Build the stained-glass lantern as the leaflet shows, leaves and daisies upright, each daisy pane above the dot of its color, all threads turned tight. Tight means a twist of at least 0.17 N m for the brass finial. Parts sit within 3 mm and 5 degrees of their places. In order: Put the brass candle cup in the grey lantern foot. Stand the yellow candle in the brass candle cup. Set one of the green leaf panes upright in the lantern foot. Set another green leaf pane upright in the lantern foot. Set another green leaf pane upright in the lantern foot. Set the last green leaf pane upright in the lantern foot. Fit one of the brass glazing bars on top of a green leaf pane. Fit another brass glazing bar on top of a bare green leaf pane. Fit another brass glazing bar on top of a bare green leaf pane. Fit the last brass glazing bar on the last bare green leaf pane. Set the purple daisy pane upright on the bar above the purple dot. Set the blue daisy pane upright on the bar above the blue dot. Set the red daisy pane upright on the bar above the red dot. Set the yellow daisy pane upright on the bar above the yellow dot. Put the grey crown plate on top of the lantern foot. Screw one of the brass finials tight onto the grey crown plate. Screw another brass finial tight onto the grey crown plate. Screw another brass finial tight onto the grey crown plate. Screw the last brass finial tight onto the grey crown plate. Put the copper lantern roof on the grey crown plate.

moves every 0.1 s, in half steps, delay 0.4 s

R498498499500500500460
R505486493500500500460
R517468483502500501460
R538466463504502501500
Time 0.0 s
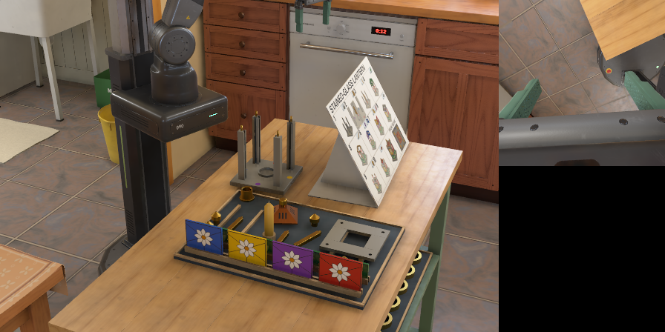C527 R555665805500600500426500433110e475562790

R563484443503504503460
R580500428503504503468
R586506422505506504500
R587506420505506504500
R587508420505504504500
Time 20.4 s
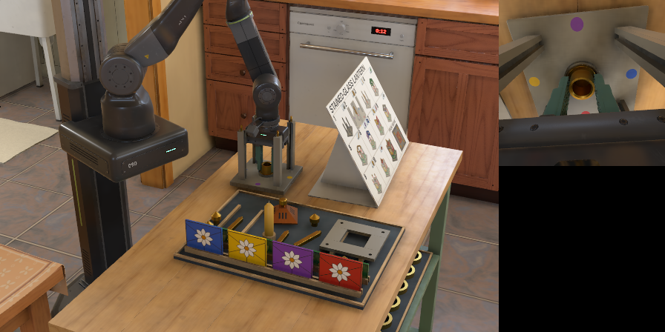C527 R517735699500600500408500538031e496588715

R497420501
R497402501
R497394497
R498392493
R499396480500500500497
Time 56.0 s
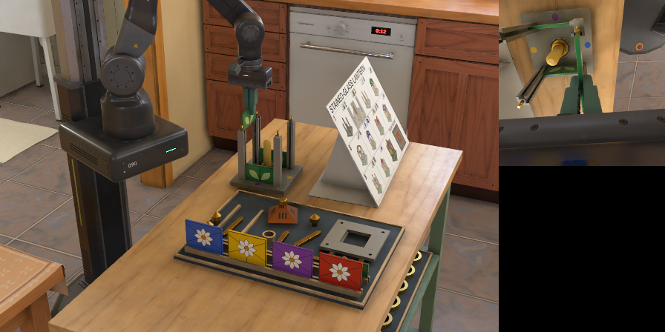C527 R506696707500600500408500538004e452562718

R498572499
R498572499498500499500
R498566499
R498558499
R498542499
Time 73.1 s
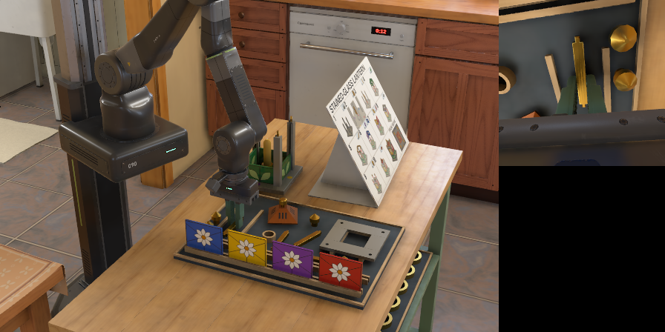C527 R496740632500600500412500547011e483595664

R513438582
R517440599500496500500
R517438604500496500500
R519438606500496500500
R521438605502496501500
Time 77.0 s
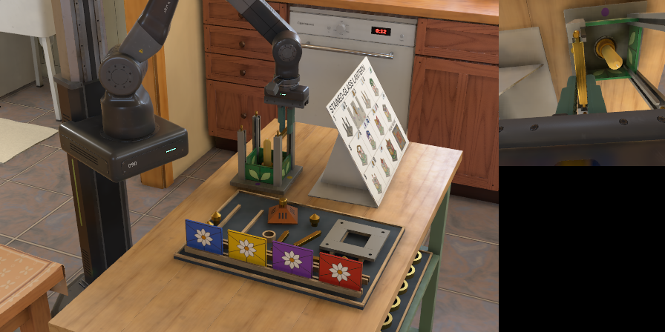C527 R530708696500600500408500539011e480575714

R498528499
hold
R498502499
hold
hold
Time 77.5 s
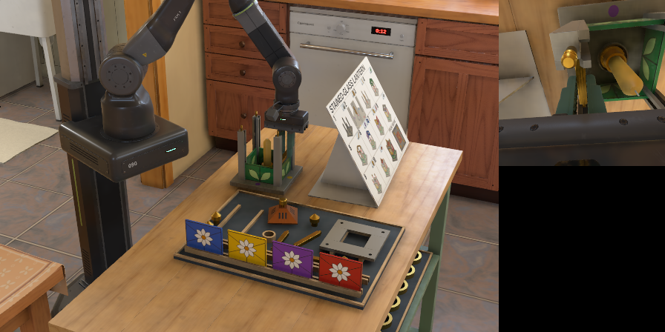C527 R530724696500600500408500538011e490583714

R497502501500500500513
hold
hold
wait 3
R496480499
R498450499
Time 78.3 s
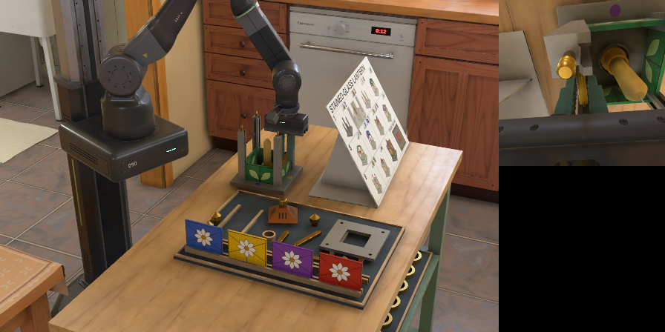C527 R530725696500600500408500538024e491584714

R497420497
R498402493
R501398481500502500500
R504400463500506500500
R507418438500510500500
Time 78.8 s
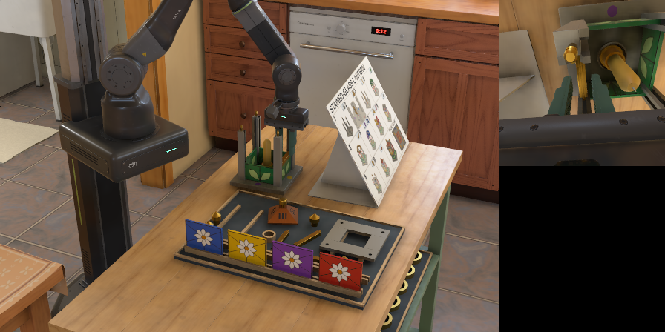C527 R530719696500600500408500538024e488581714

R511444412500514500500
R516474393500516500500
R517496384500518500500
R516514384500518500500
R515524386500516500500
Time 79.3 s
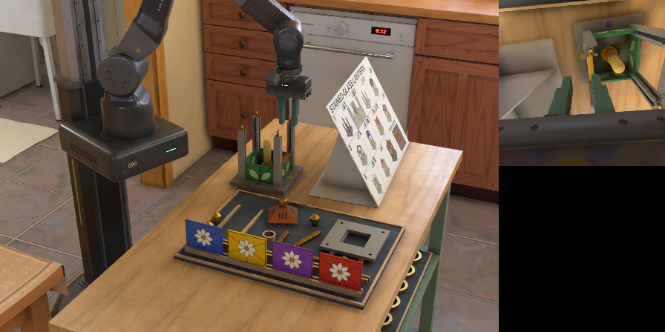C527 R531694686500600500410500543024e471570711

R514532387497516501500
R515536390498518499500
R515540390498518499500
R513542391498516499500
R512552397498516499500
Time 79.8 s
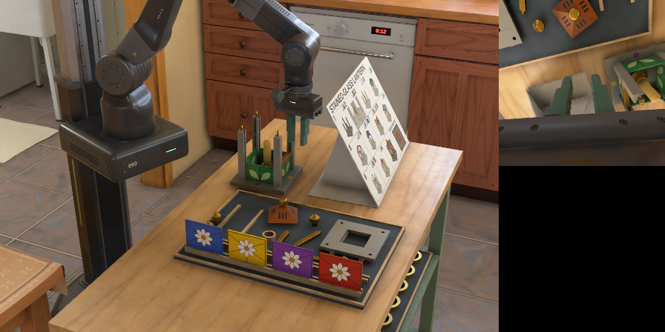C527 R536696655500600501418499557024e477575696

R512564408500514500500
R510578426500512500500
R507590449498508499500
R502586473
R500572489498502499500
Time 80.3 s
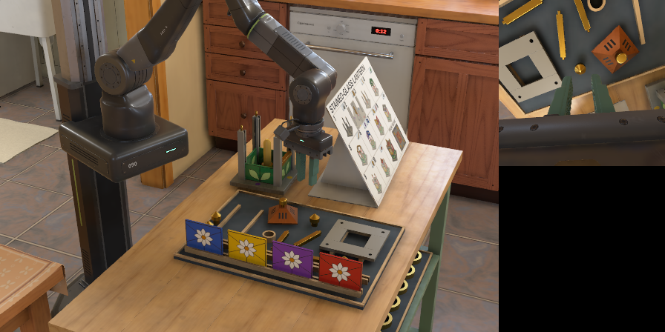C527 R539709626500600500428499569024e487589677

R498546499
R499520502
hold
hold
hold
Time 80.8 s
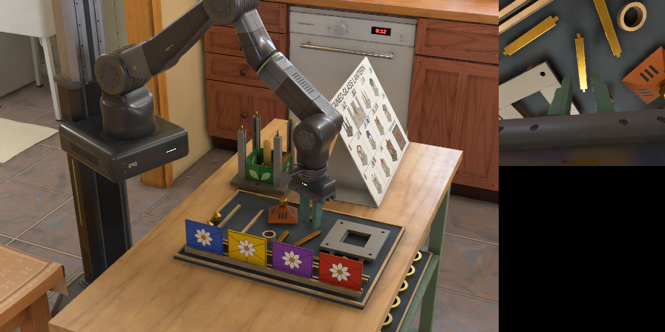C527 R541731616499600500432499573024e496606666

hold
hold
R499496502
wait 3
R497518501
R499534502
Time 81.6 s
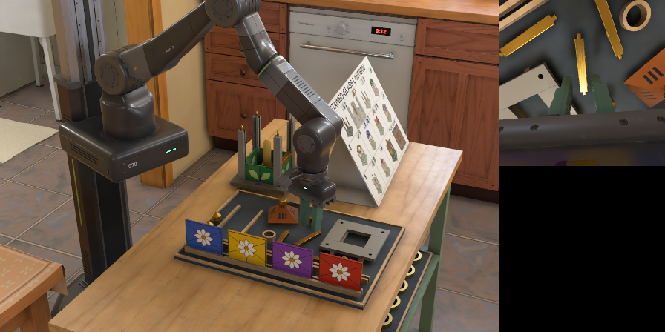C527 R541732616500600500432500573024e496608665

R499538502
R499530502501500498476
R497516501
hold
hold
hold
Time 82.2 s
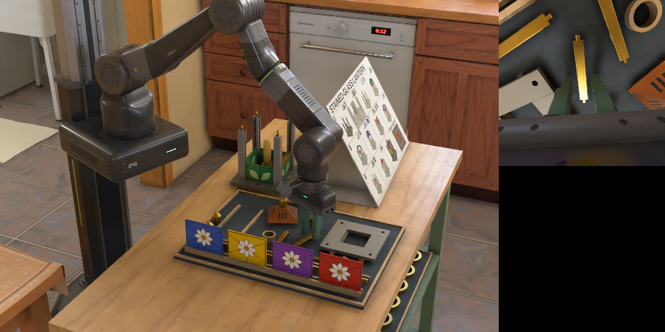C527 R541739617500600500432500573024e499612664

hold
R497492501
R497468503
R490440509500498500500
R473426524500496500500
R455428543500494500500
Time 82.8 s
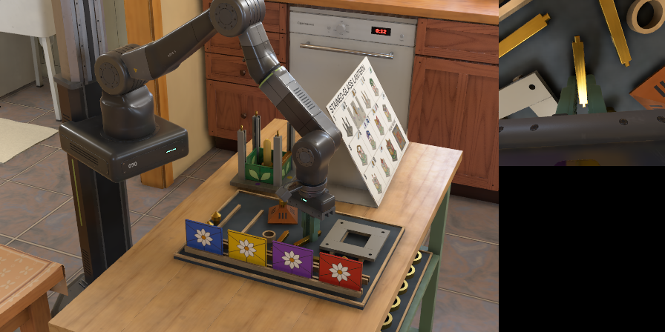C527 R541740617500600500432500573011e499613664

R438440559500490500500
R427452570499488502500
R427458581499488502500
R433458590500486500500
R442456598502486501500
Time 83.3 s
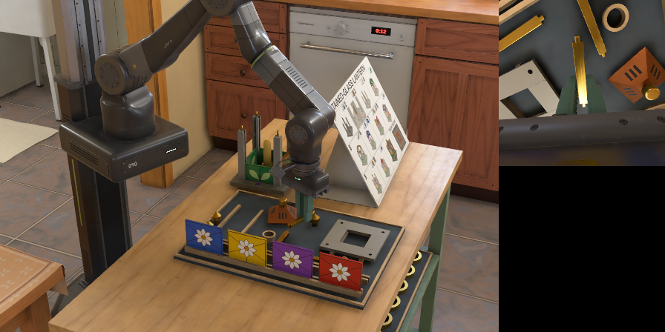C527 R536726622500600500430500571011e492600669

R452456601502486501500
R461456605502486501500
R467456607500486500500
R472456609500486500500
R476456611502486501500
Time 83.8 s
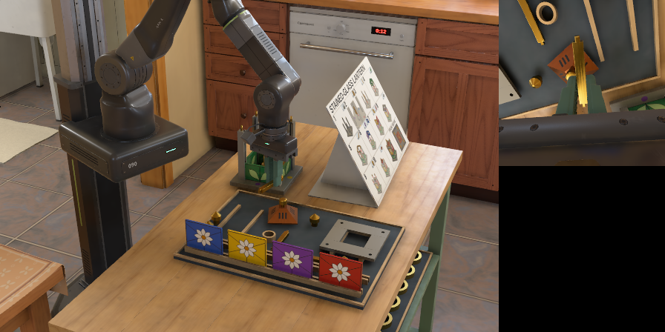C527 R518714644500600500422501562011e479581684

R480456612502486501500
R482458611502486501500
R482458611502486501500
R484458607502488501500
R486468589500490500500
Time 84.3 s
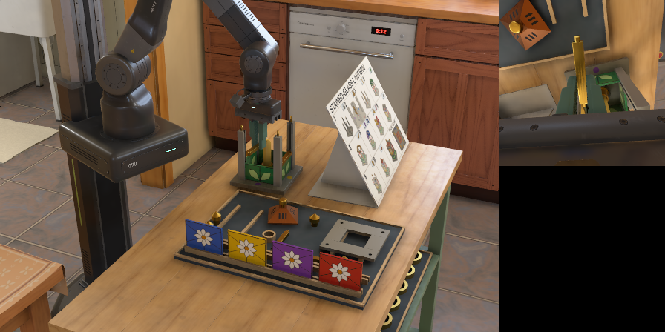C527 R510702673500600499414500551011e465568703

R491482567500492500500
R495506539502494501500
R500526517
R501522503
R500506500
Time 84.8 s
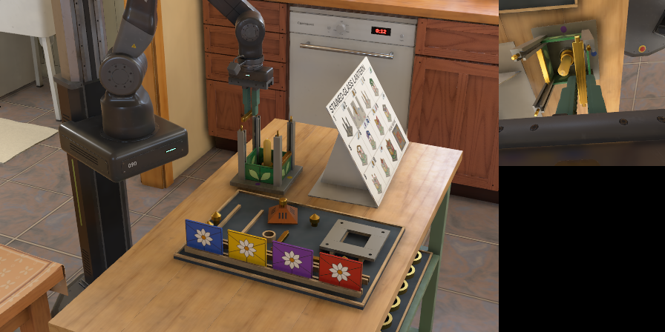C527 R506692701500600499409500541011e450561716

hold
hold
hold
hold
R499500497
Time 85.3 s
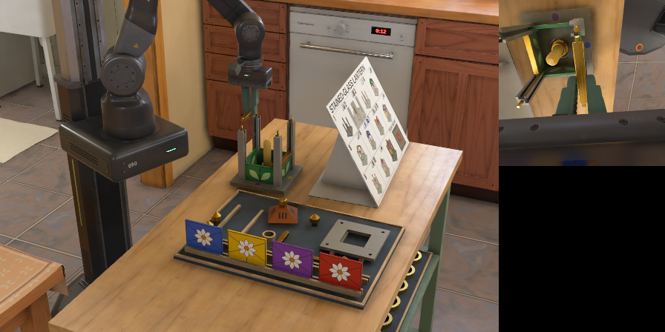C527 R506695707500600500408500538011e452562718

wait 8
R500514500
R500530500
R500532500
R498526499
R498534499
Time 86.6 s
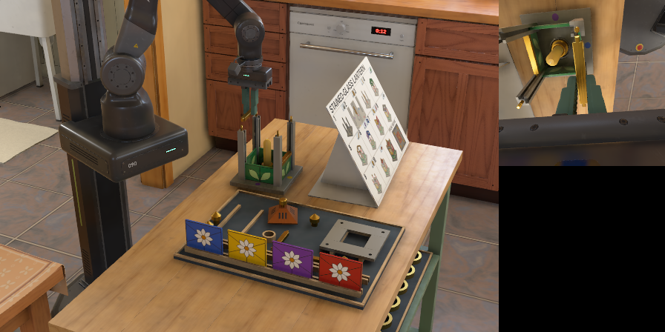C527 R506696707500600500408500538011e452562718

R498546499
R498560499
R498570499
R498570499
R498562499
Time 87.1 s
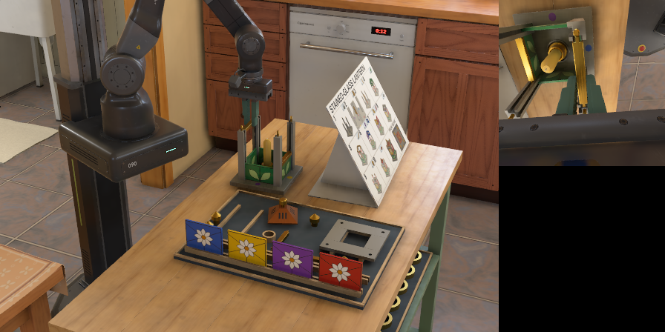C527 R506705707500600500408500538011e461565719

R498544499
R498528499
R498512499
hold
hold
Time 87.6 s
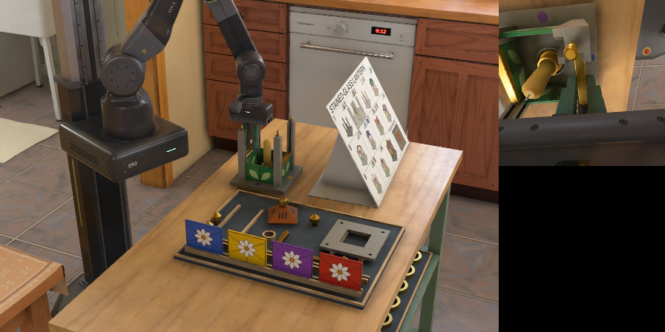C527 R506723707499600500408499538011e480575721

R498500499500500500513
hold
hold
hold
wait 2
R498482499
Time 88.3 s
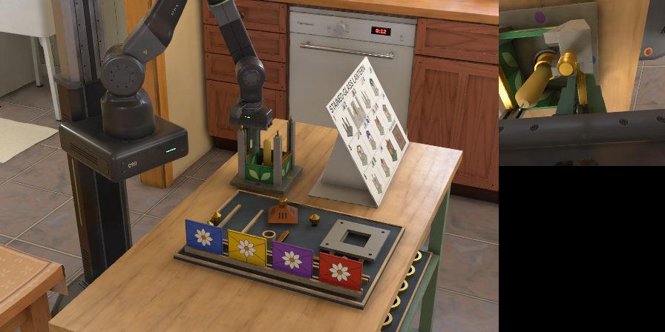C527 R506725707500600500408500538019e483578721

R498450499
R500422496501498498500
R500404489501496498500
R507402472500490500493
R515410450499480502500
R525432424500470500500
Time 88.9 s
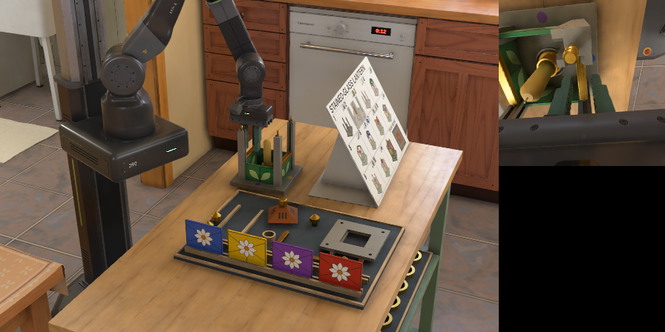C527 R506721707500600500408500538024e479575721

R530458402500462500500
R535484389500456500500
R536504385498454499500
R536518385498454499500
R534526386497454501500
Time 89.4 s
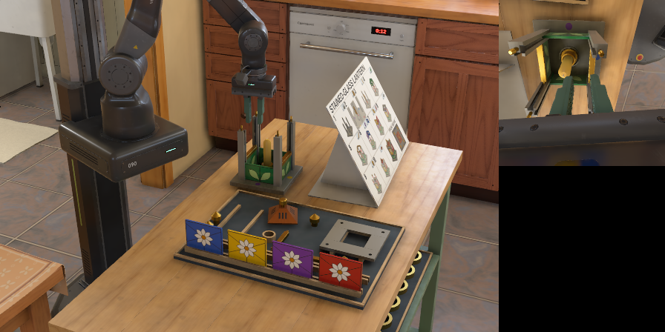C527 R509697696500600500403500524017e458564714

R534532386497454501500
R535536389498454499500
R534538391500456500500
R533540393498456499500
R533542393498456499500
